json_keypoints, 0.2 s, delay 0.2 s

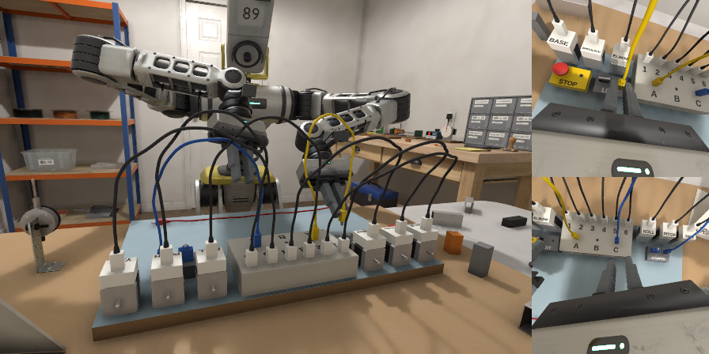R 495 -81 169, 58 2 -82, 33 -92 21, 18. L 516 117 96, 76 6 -65, 8 -100 1, 11. Base. Camera 1002 -168 285, -94 25 -22, 25 97 3
{"right": {"points": [426.2, -83.5, 267.1, 489.0, -63.6, 165.1, 501.5, -98.3, 172.9]}, "left": {"points": [425.3, 110.4, 174.1, 517.7, 102.0, 96.5, 515.3, 132.6, 96.4]}, "base": [0.0, 0.0, 0.000]}

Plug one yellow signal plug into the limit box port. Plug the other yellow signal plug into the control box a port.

{"right": {"points": [430.0, -104.5, 280.9, 487.3, -87.1, 175.3, 502.0, -120.6, 184.4]}, "left": {"points": [444.8, 108.0, 163.8, 536.9, 104.4, 86.3, 535.4, 124.3, 86.2]}}
